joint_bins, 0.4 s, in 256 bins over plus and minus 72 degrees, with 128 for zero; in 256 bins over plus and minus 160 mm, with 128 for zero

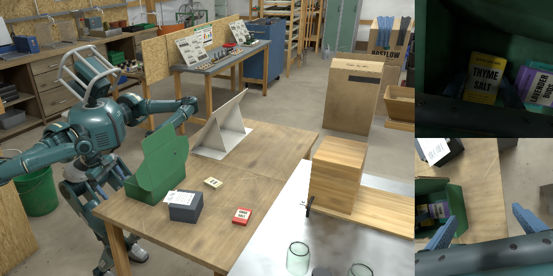R joints 122 75 -104 133 -81 76 -126, 375 -235 948, 30 22 -93, 11 -98 -19, 101. L joints 96 27 -101 121 -98 81 -83, 365 57 820, 14 0 -99, 4 -100 1, 57. Torso joints 278. Base. Camera 1282 -900 1696, -50 74 -46, 84 54 -4

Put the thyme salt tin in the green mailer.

128 128 128 128 128 128 128 234 128 128 128 128 128 128 128 160 128 128 128 128
